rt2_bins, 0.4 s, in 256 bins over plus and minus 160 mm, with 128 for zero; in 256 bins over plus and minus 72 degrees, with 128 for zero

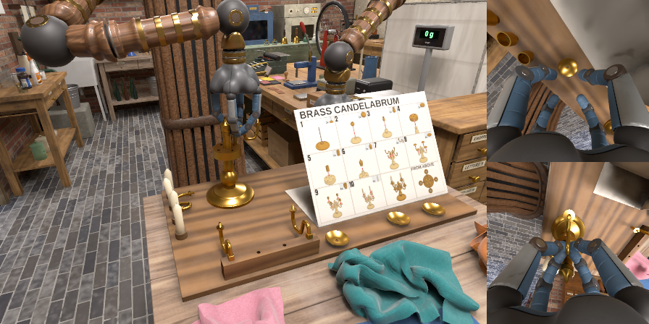R 498 -15 216, -1 -1 -100, 88 -48 -1, 6, tips 0 -13 176, 11 0 176, 3 13 177, -13 -4 176. L 482 303 100, 0 0 -100, 99 13 0, 64, tips 0 41 179, 42 0 179, 0 -42 179, -41 0 179. Base. Camera 1278 -249 515, -86 27 -44, 32 95 -4

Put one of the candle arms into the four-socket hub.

0 127 129 128 128 128 128 255 128 128 128 128 128 128 128 128 128 128 128 128 128 128 128 128 128 128 172 128 128 128 128 128 128 128 128 128 128 128 128 128 128 128
